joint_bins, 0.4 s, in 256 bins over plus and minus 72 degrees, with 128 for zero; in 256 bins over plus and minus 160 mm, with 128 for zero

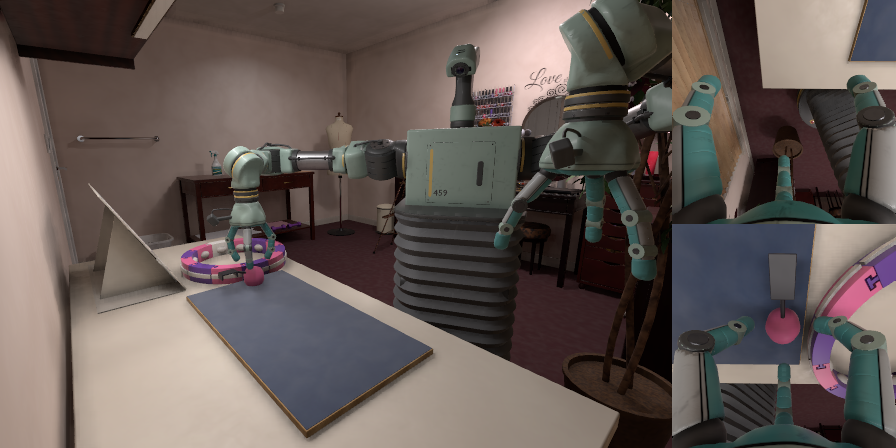R joints 61 90 -61 115 -125 109 -41, 338 -495 82, 0 0 -100, -86 -51 0, 75, tips 0 -46 147, 39 23 146, -39 23 147. L joints 111 27 -97 82 -111 117 -74, 547 144 232, 0 0 -100, 0 -100 0, 142, tips 0 82 147, 71 -41 147, -71 -41 147. Torso joints 257. Base. Camera 1026 6 356, -91 -35 -22, -35 94 -2

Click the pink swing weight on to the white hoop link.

121 127 123 128 129 114 135 136 128 128 128 128 128 128 128 128 128 128 128 128 128 128 128 128 255 128 128 128 128 128 128 128 128 128 128 128 128 128
